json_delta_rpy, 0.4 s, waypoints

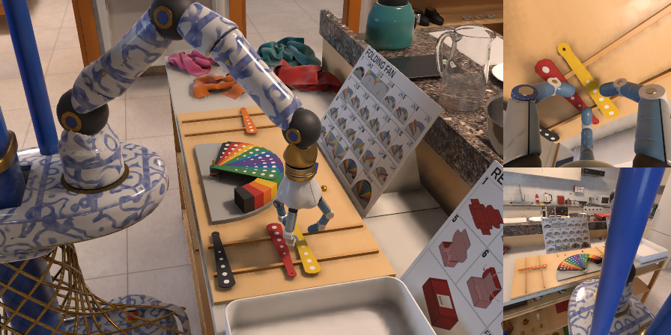R 483 -288 844, 0 0 -100, 44 -90 0, 40, tips 0 -28 133, 25 14 133, -24 14 133. Base. Camera 216 -1170 1573, 16 84 -52, 98 -20 -2

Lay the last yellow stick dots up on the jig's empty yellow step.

{"arm": {"position": {"x": 0.5, "y": -1.4, "z": -27.7}, "rotation": {"roll": -0.2, "pitch": 0.2, "yaw": 0.1}, "grip": 0.29, "thumb": {"thumb_x": 0.0, "thumb_y": 0.1, "thumb_z": 0.5}, "index": {"index_x": 0.3, "index_y": 0.8, "index_z": 0.2}, "middle": {"middle_x": 0.3, "middle_y": 0.5, "middle_z": 0.1}}, "base": {"forward": 0.2, "left": -0.2, "turn_left": 0.0}}
